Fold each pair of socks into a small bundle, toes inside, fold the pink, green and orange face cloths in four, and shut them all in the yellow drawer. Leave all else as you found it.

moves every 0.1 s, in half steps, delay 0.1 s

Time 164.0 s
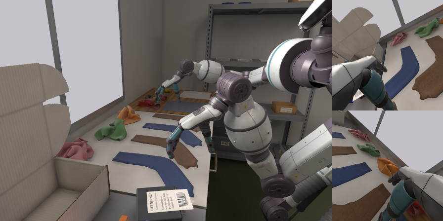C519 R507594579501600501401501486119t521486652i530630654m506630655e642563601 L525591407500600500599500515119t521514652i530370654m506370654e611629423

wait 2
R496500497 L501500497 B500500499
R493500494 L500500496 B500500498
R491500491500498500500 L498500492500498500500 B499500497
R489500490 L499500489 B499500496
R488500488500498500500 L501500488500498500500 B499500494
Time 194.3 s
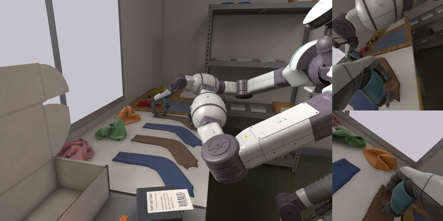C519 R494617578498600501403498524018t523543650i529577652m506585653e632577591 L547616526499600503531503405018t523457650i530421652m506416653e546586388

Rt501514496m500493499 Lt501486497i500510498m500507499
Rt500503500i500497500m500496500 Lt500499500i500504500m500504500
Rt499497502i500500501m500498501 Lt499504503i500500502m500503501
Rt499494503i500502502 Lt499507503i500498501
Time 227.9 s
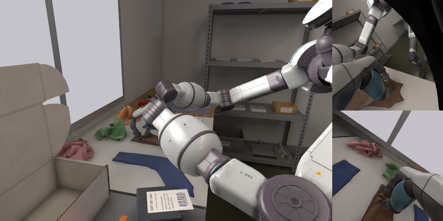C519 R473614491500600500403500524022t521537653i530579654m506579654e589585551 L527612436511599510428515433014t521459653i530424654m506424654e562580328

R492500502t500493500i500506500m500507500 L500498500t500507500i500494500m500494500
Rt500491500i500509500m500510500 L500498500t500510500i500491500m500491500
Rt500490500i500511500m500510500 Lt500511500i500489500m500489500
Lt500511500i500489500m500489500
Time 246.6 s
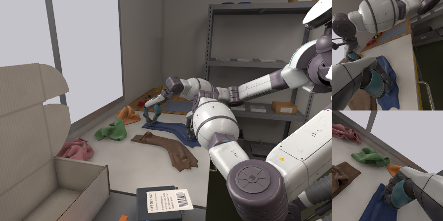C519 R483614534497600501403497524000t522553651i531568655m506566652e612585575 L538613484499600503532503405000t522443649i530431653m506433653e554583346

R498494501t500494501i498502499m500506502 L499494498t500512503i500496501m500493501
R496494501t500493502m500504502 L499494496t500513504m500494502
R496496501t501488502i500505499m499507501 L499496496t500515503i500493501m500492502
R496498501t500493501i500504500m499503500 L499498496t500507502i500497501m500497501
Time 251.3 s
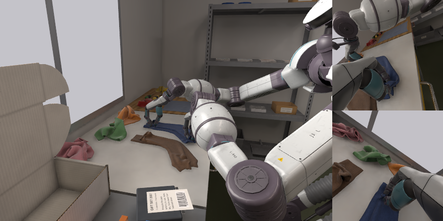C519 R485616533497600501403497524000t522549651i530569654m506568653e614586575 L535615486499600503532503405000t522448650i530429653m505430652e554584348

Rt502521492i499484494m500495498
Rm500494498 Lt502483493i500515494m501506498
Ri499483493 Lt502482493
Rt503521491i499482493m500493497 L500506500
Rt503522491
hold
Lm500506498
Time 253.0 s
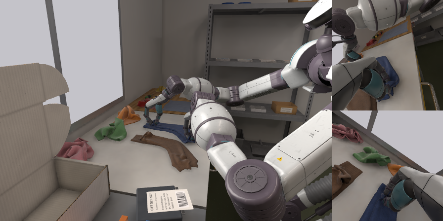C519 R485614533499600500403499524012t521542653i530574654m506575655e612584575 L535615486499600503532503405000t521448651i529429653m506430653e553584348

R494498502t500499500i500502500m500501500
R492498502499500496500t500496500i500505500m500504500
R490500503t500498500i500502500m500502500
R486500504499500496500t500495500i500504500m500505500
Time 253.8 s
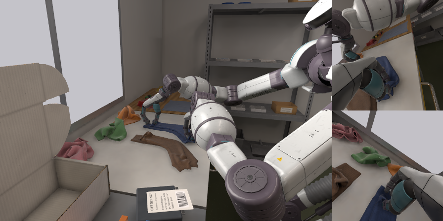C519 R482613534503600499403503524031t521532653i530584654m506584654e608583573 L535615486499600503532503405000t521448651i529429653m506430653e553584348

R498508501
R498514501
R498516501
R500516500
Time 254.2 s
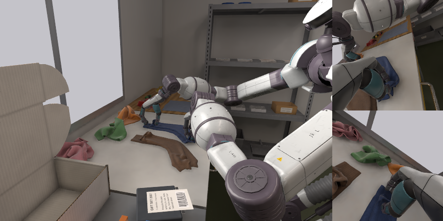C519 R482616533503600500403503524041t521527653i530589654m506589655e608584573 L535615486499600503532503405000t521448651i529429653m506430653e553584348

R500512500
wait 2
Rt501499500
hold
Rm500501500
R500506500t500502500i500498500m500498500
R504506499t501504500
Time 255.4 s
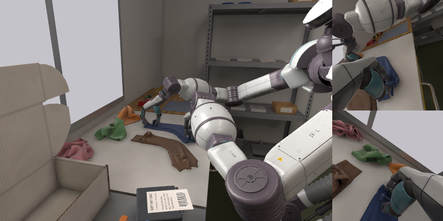C519 R483616533503600500403503524036t521530653i530587655m506586654e609584573 L535615486499600503532503405000t521448651i529429653m506430653e554584348

R506506498t500503500i500495500m500495500
R506506498t500503500i500496500
R508506498i500495500m500496500
R508506498t500503501m500497500
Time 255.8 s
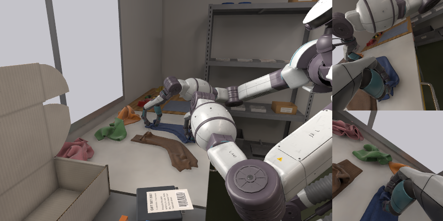C519 R484616533503600500403503524025t521535653i530580655m506580654e610585573 L535615486499600503532503405000t521448651i529429653m506430653e554584348

R506506498i500496500m500496500
R506506498t500503501i500497500m500497500
R506506498t500504500i500496500m500495500
R508506498t500502500i500499500m500499500
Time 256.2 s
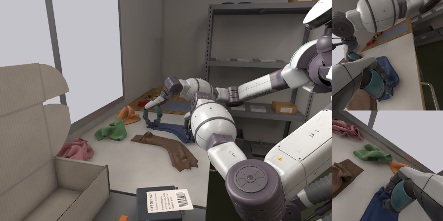C519 R485616533503600500403503524016t521539653i530576655m506576654e611585574 L535615486499600503532503405000t521448651i529429654m506430653e554584348

R506506500t501510497i500492498m500496499
R506506500t502520493i499486495m500493497
R506506500t503525491i499483494m500491497
R506506498t503520492
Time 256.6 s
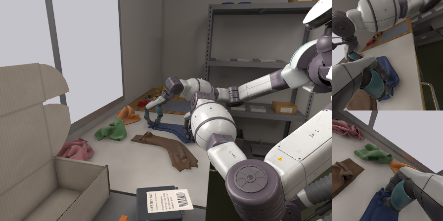C519 R486617532503600500403503524002t521548651i529569653m506571653e612585574 L535615486499600503532503405000t521448651i529429653m506430653e554584348

R506504498i500486495
Rt503520492m501494497
Rt503521492i500485494m501493497
hold
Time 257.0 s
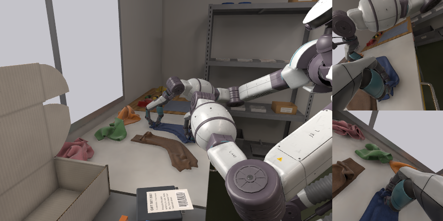C519 R487617532503600500403503524001t522548651i530569654m506571653e612585574 L535615486499600503532503405000t521448651i529429653m506430653e554584348

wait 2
R498502501498500494500 L499498502
R498498501497500488500 L499488502
R496492501495500481500m500493497 L498476507498500499500
R496488501494500477500e464474491 L496466509
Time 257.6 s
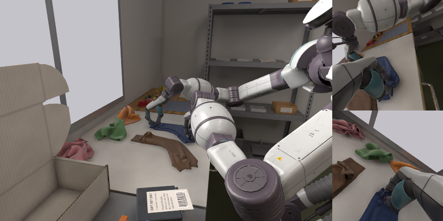C519 R487616532508600498403508524001t522548651i530569654m506570653e609584573 L535614486499600502532503405000t521448651i529429654m506430653e553583349

R498486501494500477500i499485494 L495462514498500499500
R498490501494500479500 L495468514496500499500
R498492501497500480500t503522492 L494470518496500499500
R496494501497500480500 L493474520496500499500e479476530
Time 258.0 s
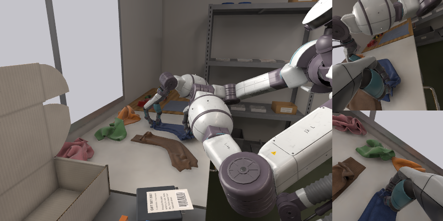C519 R488614532525597494406526523001t522548652i529569654m506570653e602579571 L534606489500600500532500405000t521448651i529429654m506431653e549580354

R496496501497500480500i500484494 L490476525495500497500
R496496501495500481500t503522491m501493497 L487476528493500498500
R498498501495500483500 L488478534493500498500
R498496501496498485500t503523491 L486480535494500500500
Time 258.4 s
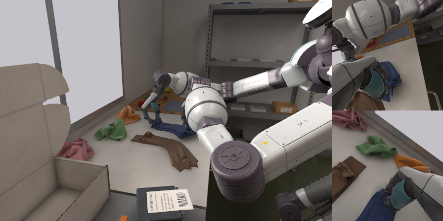C519 R488613532537592490410538522001t522548652i531568654m506570653e596576567 L532602495502600496532495405000t521448651i529429654m506431653e544576362

R500498500497498490500 L486488535494500500500
R500500500500500494500 L486492535496500499500
Rm500492498 L486500535495500497500
L486504535495500497500
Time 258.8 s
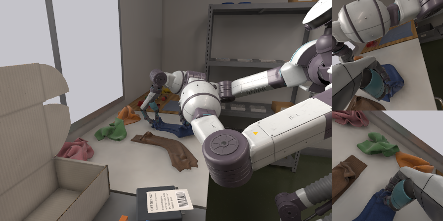C519 R488612532542590490413543522001t522548652i531568654m506569653e594575565 L529600501503600492532491406000t521448651i529429654m506431653e542573371

Ri498484494m500492497 L484508535494500500500
Rt503524491 L487512537494500500500
Ri499483494 L488514534496500499500
Ri500483493m501493497 L487514530496500499500
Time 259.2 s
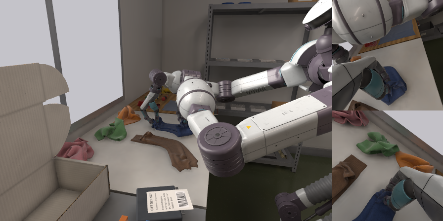C519 R488612532542590490412543522000t521548652i529568654m506568654e594575565 L527602508504599488532487406000t521448651i529429654m506431653e540572380

Rt503525490i500482493m501492497 L489516528496500499500
L490520525494500500500
L492526523494500500500
L491528521496500499500
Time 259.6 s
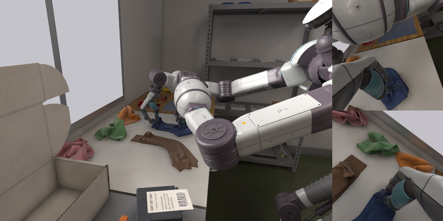C519 R488612532542590490412543522000t522548653i531567655m506568654e594575565 L524606513506598483531482407000t521448651i529429654m506431653e540572387

Rm500492496 L494526516498500499500
L496520509498500499500
L499510502
hold
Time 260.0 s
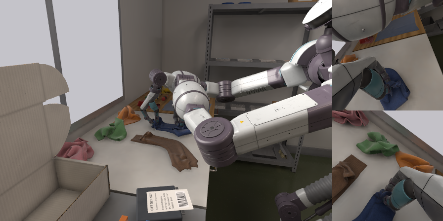C519 R488612532542590490412543522000t522548653i531567655m505568654e594575565 L524610515507598481531480407000t521448651i529429653m506431653e540573390

L500502500
hold
hold
hold
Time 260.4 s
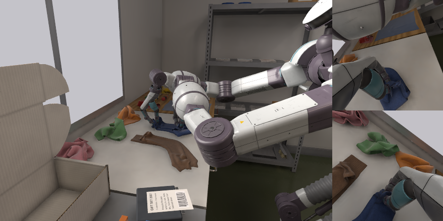C519 R488612532542590490412543522000t522548653i531567655m505568654e594575565 L524610516507598481531480407000t521448651i529429653m506431653e540573390

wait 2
L497504505
L496510509e498496507
R500500500 L497512511
L496510509t503484494i500514495m500505498
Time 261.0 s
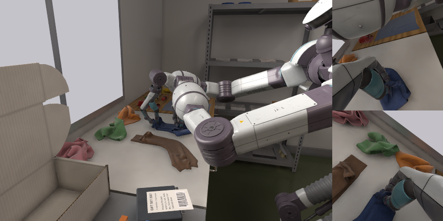C519 R488612532542590490412543522000t522548653i531567655m505568654e594575565 L523612517507598481531480407000t521448651i529429653m506431653e540573391

L498506507t502489496i500511497m500504499
L497502505t502491497i500509497m500503499
L499500504t501495498i500506498m500501499
L497498505t501502501i501502500m500498501
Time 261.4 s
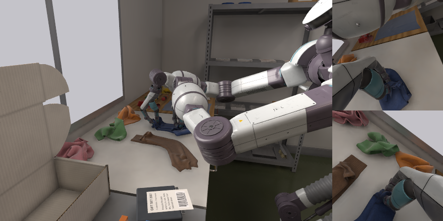C519 R488612532542590490412543522000t522548653i531567655m505568654e594575565 L523612518507598481531480407000t521449651i529429654m506431653e540573393

L499498504t500511502i501495501m500493501
L497496505t500509502i500497501m500496501
L499498504t500512501i500494500m500495500
L499498504t500503500i500499500m500499500
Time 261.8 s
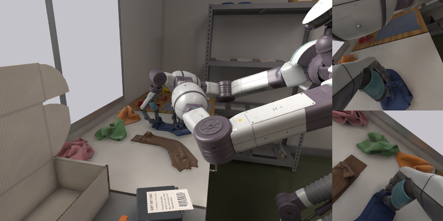C519 R488612532542590490412543522000t522548653i531567655m505568654e594575565 L522612519507598481531480407013t521459653i530425655m506425654e540573394

L499498504t500504500i500496500m500496500
L497498505t500505500i500494500m500494500
Lt500506500i500493500m500493500
L501500502
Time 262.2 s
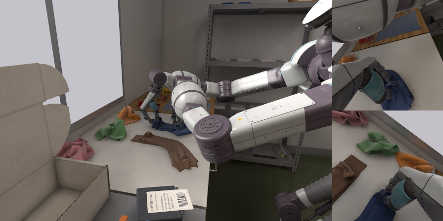C519 R488612532542590490412543522000t522548653i531567655m505568654e594575565 L522612520507598481531480407027t521466653i530418655m506418654e540573395

hold
hold
hold
L500490500t500501500i500499500
L500476500t500502500m500499500
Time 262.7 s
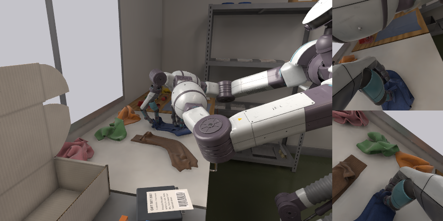C519 R488612532542590490412543522000t522548653i531567655m505568654e594575565 L522611520507598481531480407029t521467653i530417655m506417654e540572395

L499462498i500499500
L501458498t500502500i500499500m500498500
L501458498i500499500
L501460498t500502500i500498500m500498500
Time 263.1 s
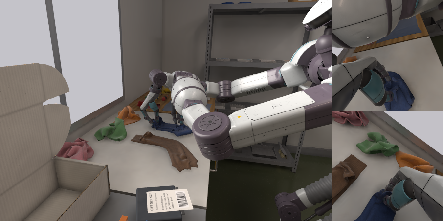C519 R488612532542590490412543522000t522548653i531567655m505568654e594575565 L522604520506598482531481407033t521469653i530416655m506415654e539569395

L501466496
L501472489t501502500i500498500m500498500
L502478475502500501500t501503500i500498500m500498500
L502480454505500503500t500502500
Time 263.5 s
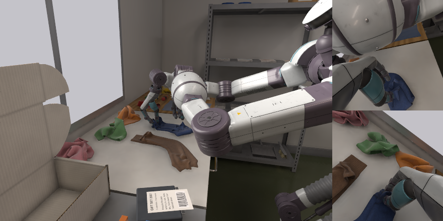C519 R488612532542590490412543522000t522548653i531567655m505568654e594575565 L522598518506598482531481407037t521470653i530413655m506413654e538567393

L504484429509502502500t500503500i500497500m500497500e503504417
L505484408511502503500i500498500m500498500
L503488394513502503500t500504500i500496500m500497500
L504490389513504503500t500502500i500498500m500499500
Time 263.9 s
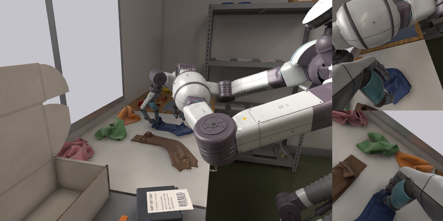C519 R488612532542590490412543522000t522548653i531567655m505568654e594575565 L523594504503599488531488406043t521473653i530410655m506410654e540569373

L503494394511504501500t500503500i500497500m500497500
L503496400509502502500i500499500m500498500
L502502406506500500500t500503501i500498500m500497500e533500396
L501502411504502501500
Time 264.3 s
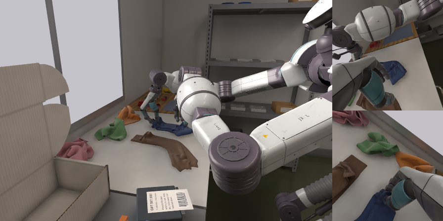C519 R488612532542590490412543522000t522548653i531567655m505568654e594575565 L524593483500600496529496404049t521477653i530408655m506407654e546571350

L502506413504502499500t500501500i500498500
L502508413504502499500
L500512413504500499500t500501500m500499500
L500514413504502501500i500499500
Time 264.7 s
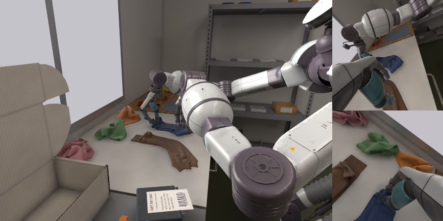C519 R488612532542590490412543522000t522548653i531567655m505568654e594575565 L524594466500600499528499404052t521478653i530406655m506406654e554571332

L500518413m500499500
L502520413502500499500t500501500i500499500m500499500
L500522413502500499500e555480419
L499526418e554478424
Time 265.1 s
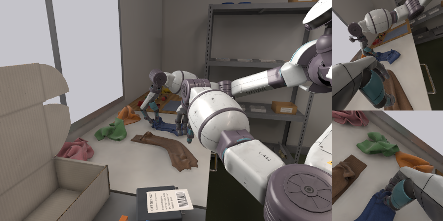C519 R488612532542590490412543522000t522548653i531567655m505568654e594575565 L524598448499600502528502404054t521479653i530405655m506405654e565569315

L499522432
L500518452
L500508477
hold
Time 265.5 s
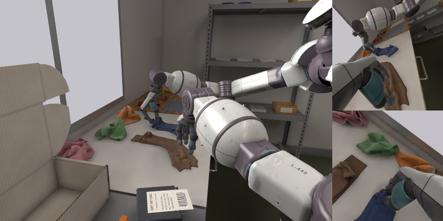C519 R488612532542590490412543522000t522548653i531567655m505568654e594575565 L524602436499600502527502404055t521480653i530405655m506404654e572566306

hold
L498500501
hold
R502496499
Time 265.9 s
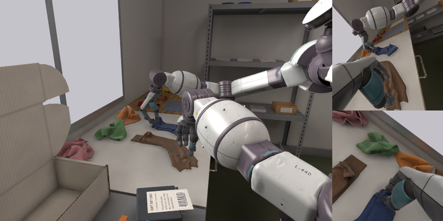C519 R488612532542590490412543522000t522548653i531567655m505568654e594575565 L524602436499600502527502404055t521480653i530405655m506404654e572566306

R506488498501502502500
R512478497501504504500
R517468495502504506500
R521464494502506508500
